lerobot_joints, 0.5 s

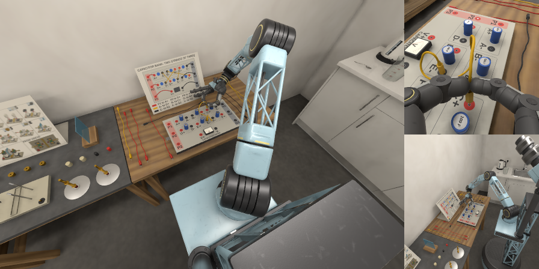R joints 40 56 17 85 24 89 -57, 638 -154 88, -31 81 -50, 93 36 0, 0, tips 0 -14 157, 30 126 156, 0 7 160, -30 125 157. Torso joints 511. Base. Camera 4 173 790, 51 -24 -83, -43 -90 0
{"j1.pos": 40.4, "j2.pos": 55.6, "j3.pos": 16.6, "j4.pos": 84.9, "j5.pos": 23.7, "j6.pos": 88.9, "j7.pos": -57.1, "grip.pos": 0, "thumb_x.pos": 0.0, "thumb_y.pos": -14.4, "thumb_z.pos": 157.1, "index_x.pos": 30.3, "index_y.pos": 126.3, "index_z.pos": 155.5, "middle_x.pos": 0.0, "middle_y.pos": 7.2, "middle_z.pos": 160.1, "ring_x.pos": -30.3, "ring_y.pos": 124.5, "ring_z.pos": 157.2, "t1.pos": 510.7, "forward.pos": 0.0, "left.pos": 0.0, "turn_left.pos": 0.0}

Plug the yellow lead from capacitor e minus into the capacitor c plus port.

{"j1.pos": 40.2, "j2.pos": 56.8, "j3.pos": 16.6, "j4.pos": 85.0, "j5.pos": 23.5, "j6.pos": 87.8, "j7.pos": -57.6, "grip.pos": 0, "thumb_x.pos": 0.0, "thumb_y.pos": -12.6, "thumb_z.pos": 156.1, "index_x.pos": 30.3, "index_y.pos": 126.3, "index_z.pos": 155.6, "middle_x.pos": 0.0, "middle_y.pos": 2.9, "middle_z.pos": 157.3, "ring_x.pos": -30.3, "ring_y.pos": 127.6, "ring_z.pos": 154.0, "t1.pos": 510.7, "forward.pos": 0.0, "left.pos": 0.0, "turn_left.pos": 0.0}
